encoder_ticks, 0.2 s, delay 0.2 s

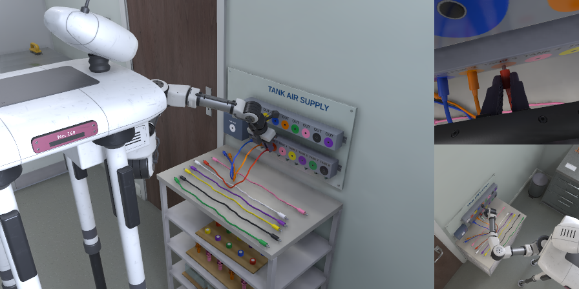R joints -51 104 98 105 -74 -63 -62, 848 -8 150, 51 1 -86, 1 -100 0, 12. Torso joints 658. Base. Camera -256 -932 924, 59 66 -47, 75 -66 0
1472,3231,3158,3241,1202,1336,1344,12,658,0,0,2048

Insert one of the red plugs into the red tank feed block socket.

1489,3227,3169,3206,1215,1359,1356,0,657,0,0,2048
